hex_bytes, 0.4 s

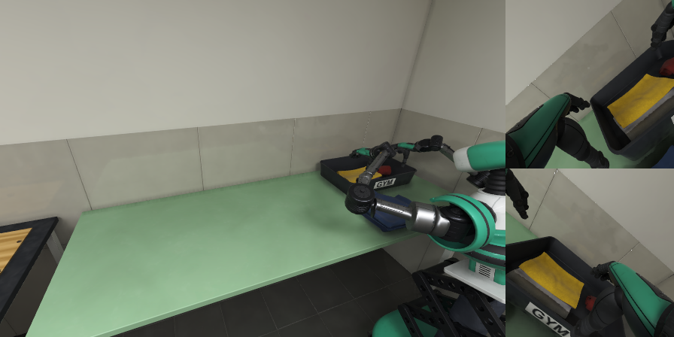R 827 552 1246, -16 94 30, -42 -34 84, 96, tips 15 -13 123, 21 106 124, 4 106 125, -12 107 122, -28 104 102. L 597 549 1165, -8 94 34, 19 35 -92, 96, tips 15 12 123, 21 -102 125, 4 -106 125, -12 -107 122, -28 -103 103. Base. Camera 774, 0 45 89, 100 -1 0

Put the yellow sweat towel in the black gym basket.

done
